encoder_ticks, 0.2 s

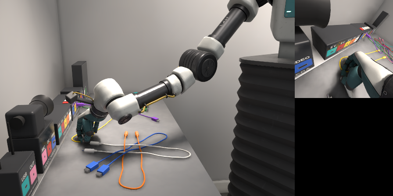R joints 38 7 38 -35 -67 108, 580 -409 776, 24 -2 -97, -8 -100 0, 0, tips 18 37 107, 20 51 108, 6 43 74, -10 40 66, -21 39 60. Torso joints 384. Base. Camera 837 309 1132, -57 -78 -26, -80 60 0
2481,2125,2477,1648,1290,3276,0,18,37,107,20,51,108,6,43,74,-10,40,66,-21,39,60,384,0,0,2048

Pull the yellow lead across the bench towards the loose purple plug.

2482,2125,2471,1648,1292,3278,0,19,49,100,22,39,100,6,44,73,-10,40,65,-21,39,58,384,0,0,2048
